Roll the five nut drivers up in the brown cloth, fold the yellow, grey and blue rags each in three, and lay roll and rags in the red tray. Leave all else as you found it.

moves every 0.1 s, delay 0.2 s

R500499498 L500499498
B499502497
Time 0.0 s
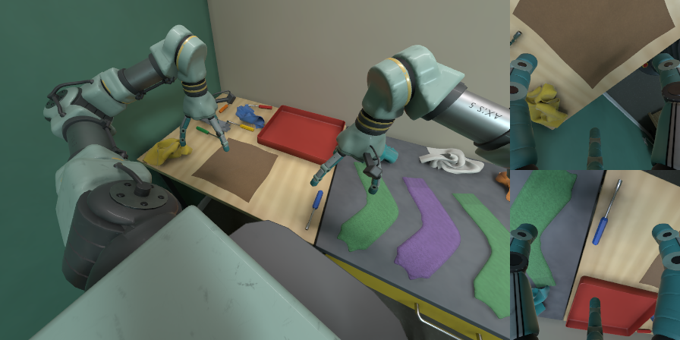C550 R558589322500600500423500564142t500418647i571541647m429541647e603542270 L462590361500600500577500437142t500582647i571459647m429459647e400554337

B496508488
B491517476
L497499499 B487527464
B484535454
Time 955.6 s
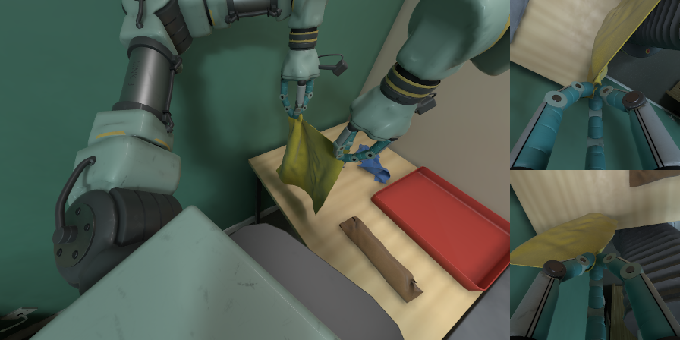C551 R549567317492599515474513404000t500491648i505505648m495505648e604519259 L528567358506599487498488401000t500507648i508495648m493497648e455517353

hold
hold
hold
R500499498
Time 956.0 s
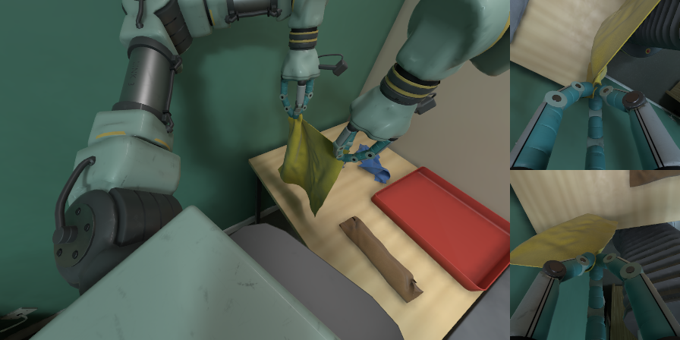C551 R549567317492599515474513404000t500491648i505505648m495505648e604519259 L528567358506599487498488401000t500507648i508495648m493497648e456517353

hold
hold
hold
hold
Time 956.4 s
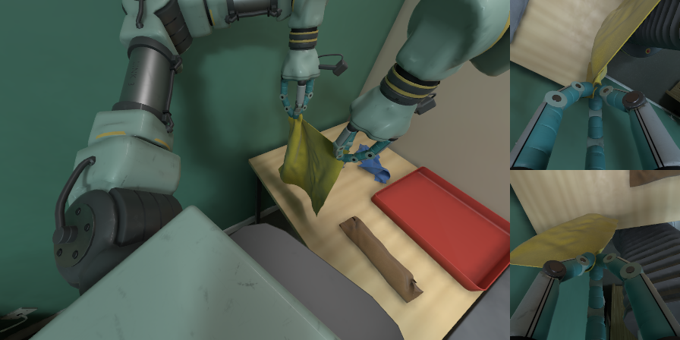C551 R549567317492599515474513404000t500491648i505505648m495505648e604519259 L528567358506599487498488401000t500507648i508495648m493497648e456517353

hold
hold
hold
hold
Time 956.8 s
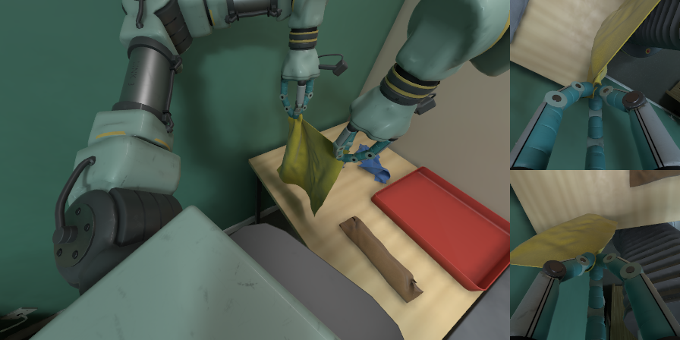C551 R549567317492599515474513404000t500491648i505505648m495505648e604519259 L528567358506599487498488401000t500507648i508495648m493497648e456517353

hold
hold
hold
hold
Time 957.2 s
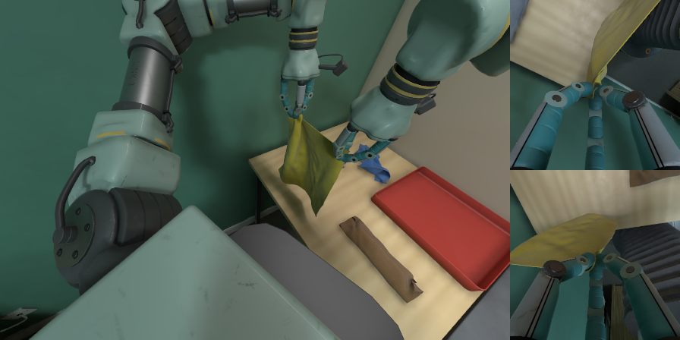C551 R549567317492599515474513404000t500491648i505505648m495505648e604519259 L528567358506599487498488401000t500507648i508495648m493497648e456517353

hold
hold
hold
Lt500488494i484510491m514508491
Lt500489495i486509492m512507493
Lt500491495i487508493m511506493
Li488507493m510505494
Lt500492496i489507494m509505495
Lm509504495
Li490506494m508504495
Lt500492497i490506495
Lt500493497
L501498498
Lm508503496
Li491506495
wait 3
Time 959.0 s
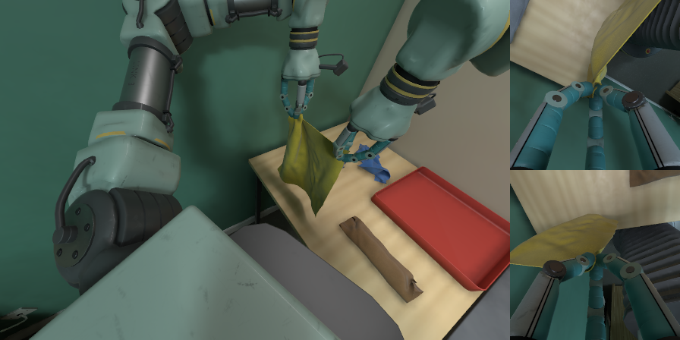C551 R549567317492599515474513404000t500491648i505505648m495505648e604519259 L529567358506599487498488401001t500507648i509494649m493497648e456517353

hold
Lm507503496
R501499497
R502499495
R503499493
R503499492
R504498491
R504498491
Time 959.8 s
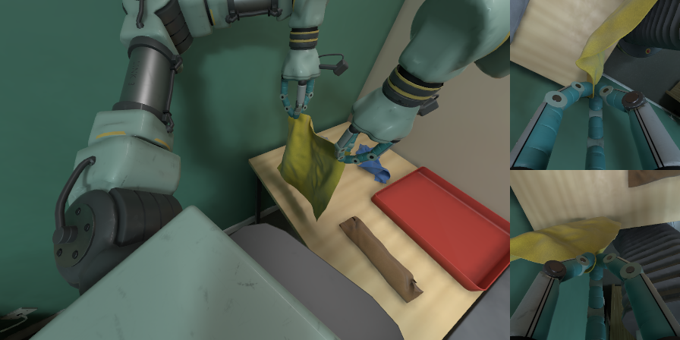C551 R550567315492599515474513404000t500492648i505505648m495505648e605519259 L529567358506599488498488401001t500507648i508494649m493497648e456517353

R504498491
R503499491
R503499491
R503499492
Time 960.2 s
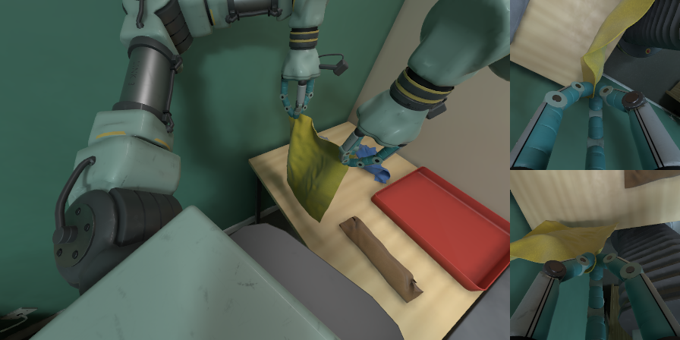C551 R551567313492598515474513404000t500492648i505505648m495505648e606519257 L529567358506599488498488401001t500507648i508494649m493497648e456517353

hold
R501499496
hold
hold
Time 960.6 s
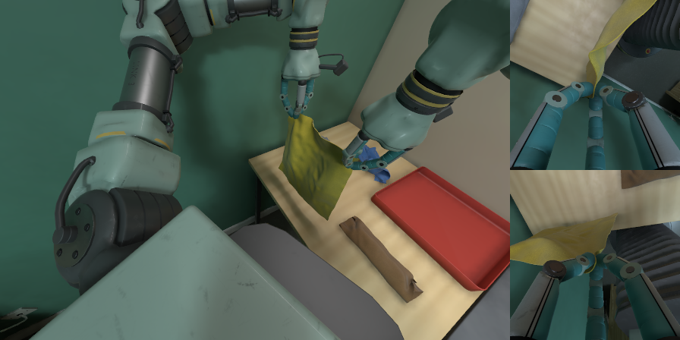C551 R552567311492598515474513404000t500492648i505505648m495505648e608519255 L529567358506599488498488401001t500507648i508494649m493497648e456517353

hold
hold
hold
R501498498
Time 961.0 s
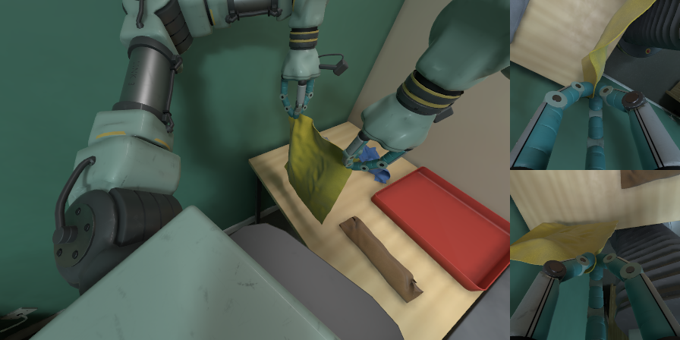C551 R552567311492599515474513404000t500492648i505505648m495505648e608519255 L529567358506599488498488401001t500507648i508494649m493497648e456517353

hold
hold
hold
hold
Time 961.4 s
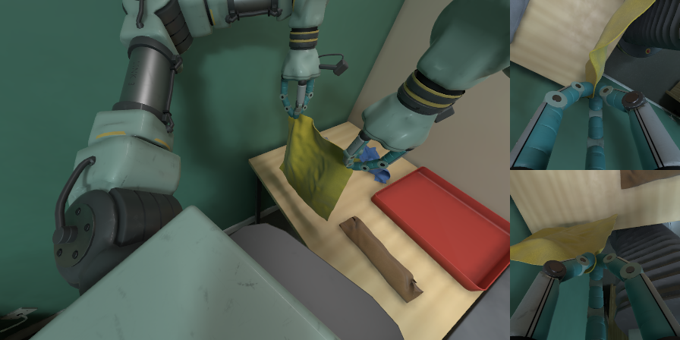C551 R552567311492599515474513404000t500492648i505505648m495505648e608519255 L529567358506599488498488401001t500507648i508494649m493497648e456517353

hold
hold
hold
hold
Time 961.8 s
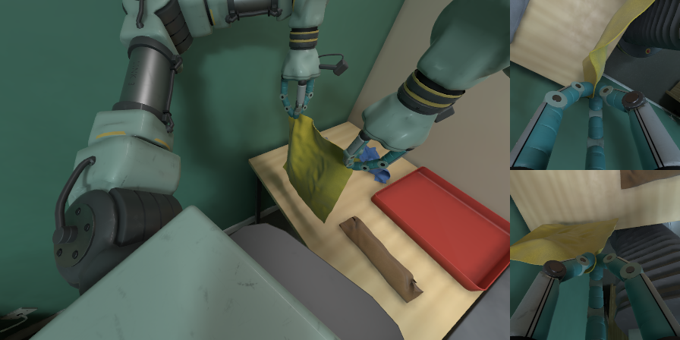C551 R552567311492599515474513404000t500492648i505505648m495505648e608519255 L529567358506599488498488401001t500507648i508494649m493497648e456517353

hold
hold
hold
hold
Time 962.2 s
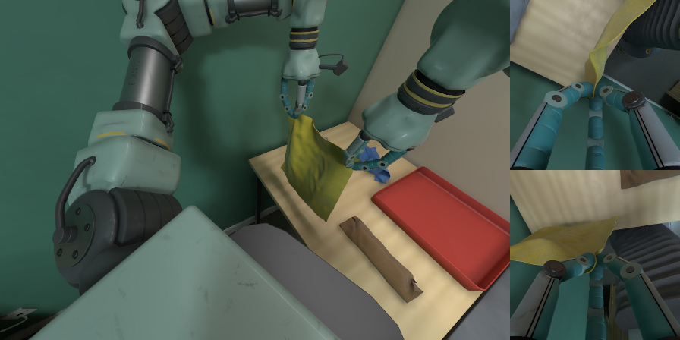C551 R552567311492599515474513404000t500492648i505505648m495505648e608519255 L529567358506599488498488401001t500507648i508494649m493497648e456517353

hold
hold
hold
hold
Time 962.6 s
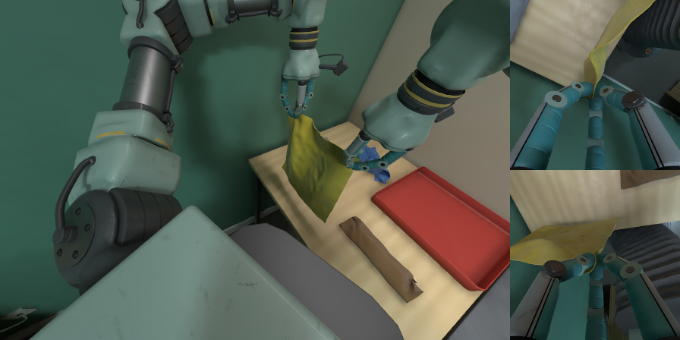C551 R552567311492599515474513404000t500492648i505505648m495505648e608519255 L529567358506599488498488401001t500507648i508494649m493497648e456517353

R503500500 L503499499t500492496i489507494m509504495
R506500501 L506500501501499499500t500489494i485510491m513507492
R511501503500501499500 L510501504501498499500t500487493i483511489m516508490
R515501504 L513501506502497498500
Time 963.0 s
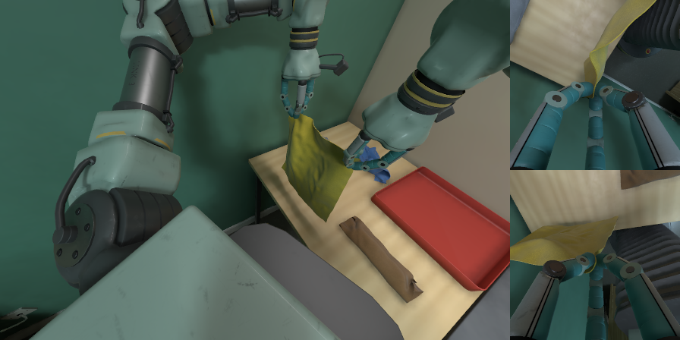C551 R553567311492599515474513404000t500492648i505505648m495505648e608519255 L529567358506599488498488401001t500507648i508494649m493497648e456517353

R519502506 L517502508502497498500
R522503508501501499500 L521502510502496497500i483511489
R526504510 L525504513503495497500
R529505511501501499500 L527504514503494497500
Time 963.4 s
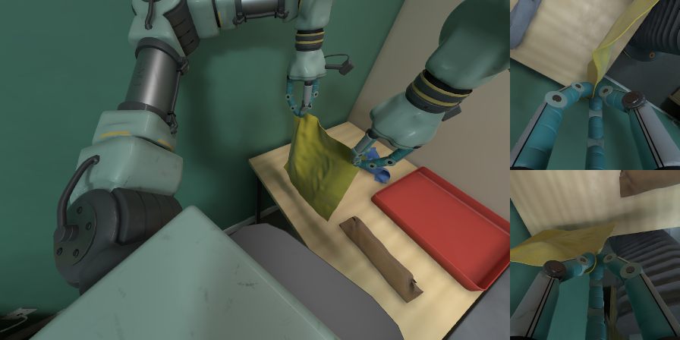C551 R558568313493599515474513404000t500492648i505505648m495505648e609520253 L534568361509599490501490401000t500507648i508494649m493497648e459517353

R531505512501501499500 L528505515503494497500
R531505512501502498500 L529504515503494497500
R532504512 L529505516503494496500
R532504512 L528504516504495496500
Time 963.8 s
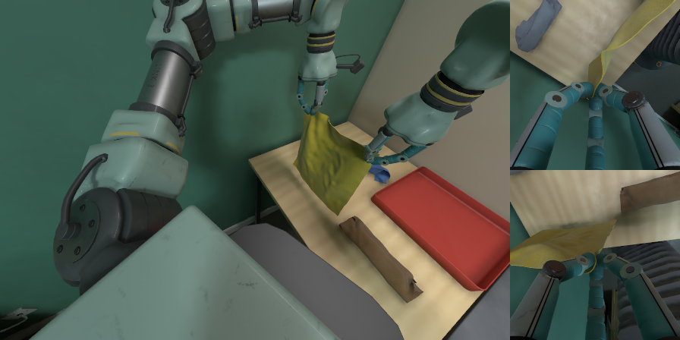C551 R569570318494599516472514405000t500492648i505505648m495505648e612521251 L544570366513599493508492401000t500506648i508494649m493497648e467519353

R531504512501501499500 L528505516504495496500
R530505512 L528504514504495497500
R527504510501502498500 L526505513503494497500
R525504509 L523504511502495497500
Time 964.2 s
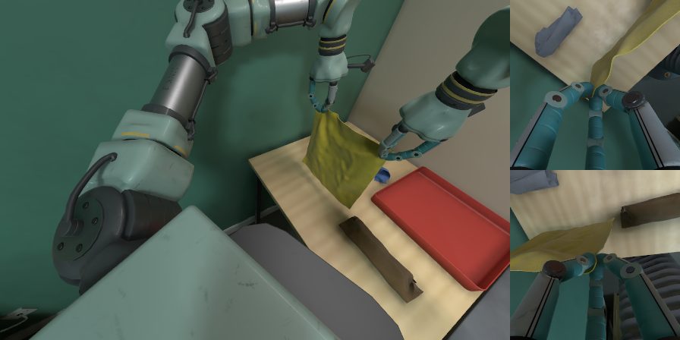C551 R580572323496599517471515405000t500492648i505505648m495505648e613522250 L554572373517598498514496401000t500506648i508494649m493497648e476521353

R520504507 L518504510502496497500
R516504506 L515503507502497498500
R513504505500500499500 L512503506502497498500
R511504505 L511504504502497499500
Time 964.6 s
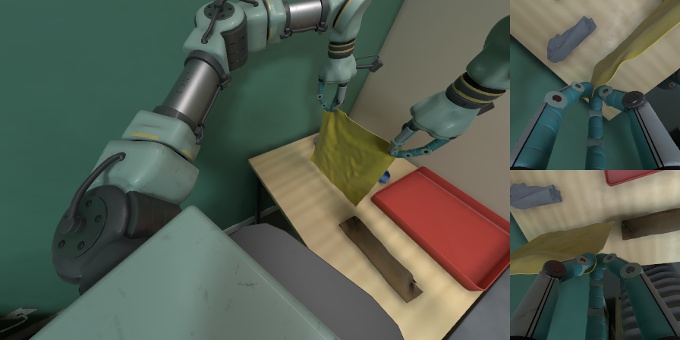C551 R589574326498598517470516406000t500492648i505505648m495505648e613524250 L562574378520598502520497402000t500506648i508494649m493497648e483523352

R510505504500501498500 L509505504502498499500
R510506504 L509505504502498499500
R509507503 L509506504502498499500
R507508503501500499500 L508508503
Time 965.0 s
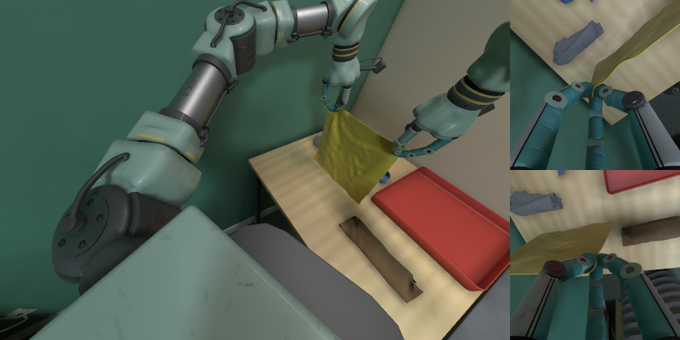C551 R593576329499599517470516406000t500492648i505505648m495505648e613525251 L567576380521598504523499403000t500506648i508494649m493497648e488525351

R504510501 L504511500501498500500
R500512498 L500512498500499501500
R494513495500500500500 L494513495499500502500
R489513493500500501500 L489513493498501504500
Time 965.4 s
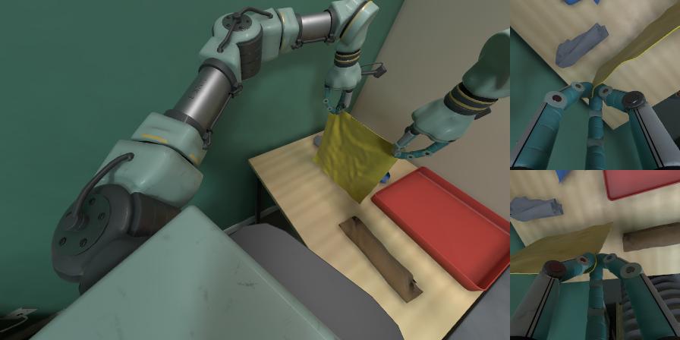C550 R594577333500598518470517406000t500492648i505505648m495505648e612524254 L568577384522597506525500403000t500506648i508494649m493497648e489524354

R486513492 L486513492498502505500
R485513491500500502500 L485513492498502505500
R484514491 L484513491498502505500
R484513490500500502500 L483514490497501505500
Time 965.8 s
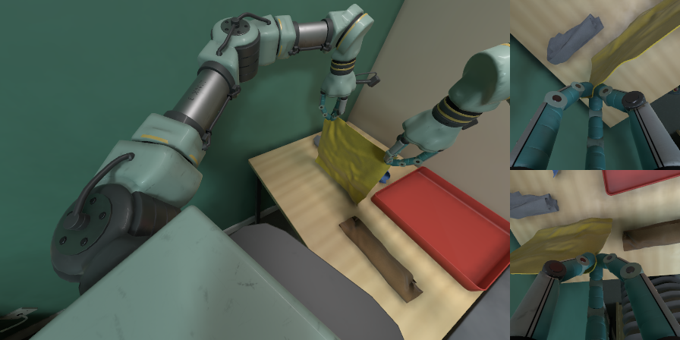C551 R592585328499598517470516406000t500492648i505505648m495505648e615530251 L566585379517598504524500403000t500506648i508494649m493497648e489529352

R482514489499500502500 L482514489497501506500
R481515488499500502500 L480515488497501507500
R479516488499500502500 L479516488498501507500
R479516488499501502500 L479516488498501507500
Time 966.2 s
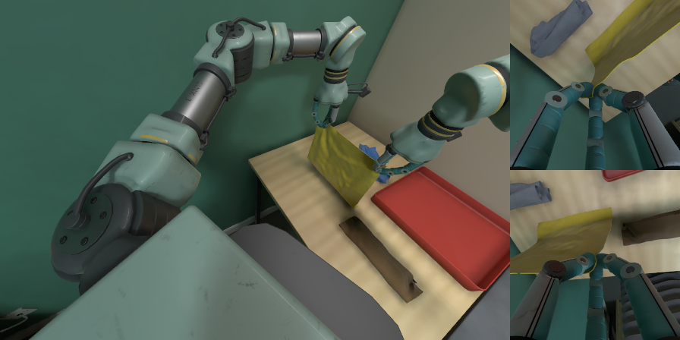C551 R586591325497599517469515406000t500492648i505505648m495505648e616534250 L560591376511599500522498403000t500506648i508494649m493497648e486530353

R478516488498501503500 L479516488498501507500
R478516488 L479516488497501507500
R478517487499500503500 L479516488497501507500
R479517487499500503500 L479516488497501507500
